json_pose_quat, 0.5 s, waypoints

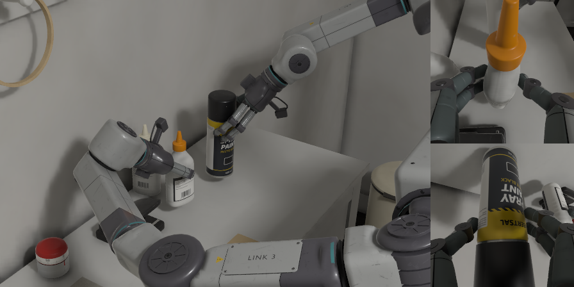R 677 -212 153, 58 34 -74, -51 86 0, 59, tips 0 -39 145, 12 37 146, -12 37 147. L 686 -47 114, -6 -78 -62, -100 7 1, 36, tips 0 27 145, 12 -25 146, -12 -28 146. Camera -79 1029 919, 46 -74 -49, -84 -54 2
{"right": {"position": [0.677, -0.212, 0.153], "rotation": [0.347, -0.244, 0.900, 0.094], "gripper": 0.059, "thumb": [0.000, -0.039, 0.145], "index": [0.012, 0.037, 0.146], "middle": [-0.012, 0.037, 0.147]}, "left": {"position": [0.686, -0.047, 0.114], "rotation": [0.321, 0.616, -0.656, 0.297], "gripper": 0.036, "thumb": [0.000, 0.027, 0.145], "index": [0.012, -0.025, 0.146], "middle": [-0.012, -0.028, 0.146]}}

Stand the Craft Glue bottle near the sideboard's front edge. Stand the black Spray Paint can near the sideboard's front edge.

{"right": {"position": [0.634, -0.230, 0.157], "rotation": [0.341, -0.291, 0.887, 0.113], "gripper": 0.044, "thumb": [0.000, -0.021, 0.142], "index": [0.012, 0.024, 0.144], "middle": [-0.012, 0.023, 0.145]}, "left": {"position": [0.643, -0.070, 0.118], "rotation": [0.321, 0.614, -0.655, 0.300], "gripper": 0.021, "thumb": [0.000, 0.012, 0.140], "index": [0.012, -0.013, 0.143], "middle": [-0.012, -0.015, 0.143]}}
